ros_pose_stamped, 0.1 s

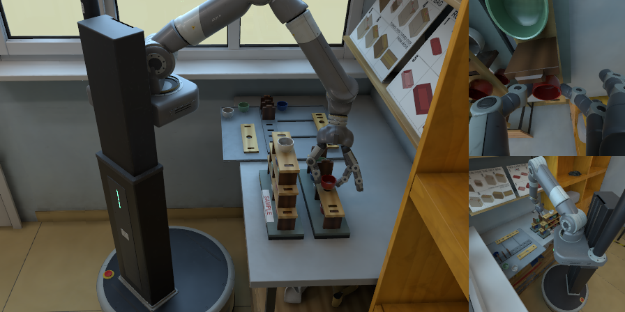R 281 -551 134, -36 -22 -91, 53 -85 0, 39, tips 0 -33 176, 30 94 176, 0 30 178, -30 95 176. Base. Camera -738 -1117 1015, 59 57 -58, 70 -71 1
pose: {position: {x: 0.2808, y: -0.5511, z: 0.1343}, orientation: {x: 0.939, y: 0.268, z: -0.206, w: 0.058}}
gripper: {position: 0.0394}
thumb: {thumb_x: 0.0000, thumb_y: -0.0328, thumb_z: 0.1755}
index: {index_x: 0.0303, index_y: 0.0944, index_z: 0.1762}
middle: {middle_x: 0.0000, middle_y: 0.0299, middle_z: 0.1777}
ring: {ring_x: -0.0303, ring_y: 0.0948, ring_z: 0.1764}
base: {forward: 0.0000, left: 0.0000, turn_left: 0.000}

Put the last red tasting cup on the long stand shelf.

pose: {position: {x: 0.2811, y: -0.5511, z: 0.1290}, orientation: {x: 0.939, y: 0.268, z: -0.210, w: 0.059}}
gripper: {position: 0.0248}
thumb: {thumb_x: 0.0000, thumb_y: -0.0228, thumb_z: 0.1730}
index: {index_x: 0.0303, index_y: 0.0942, index_z: 0.1767}
middle: {middle_x: 0.0000, middle_y: 0.0150, middle_z: 0.1739}
